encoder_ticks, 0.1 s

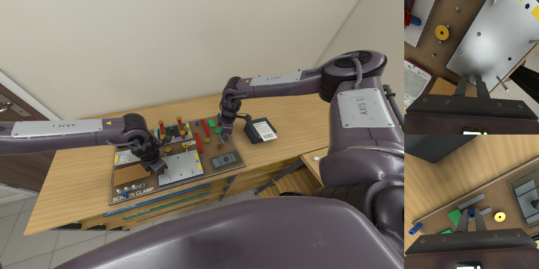R joints 100 42 -125 91 -62 7 71, 507 -254 40, 0 0 -100, -92 38 0, 14. L joints 97 28 -117 111 -65 -3 111, 398 98 45, 0 0 -100, -86 -50 0, 21. Torso joints 774. Base. Camera 127 -21 625, 57 -16 -81, -27 -96 0
3191,2525,626,3086,1346,2131,2859,14,3154,2371,712,3314,1303,2018,3311,21,774,0,0,2048

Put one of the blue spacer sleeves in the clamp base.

3193,2526,626,3087,1344,2131,2858,0,3158,2373,715,3318,1299,2021,3314,26,774,0,0,2048
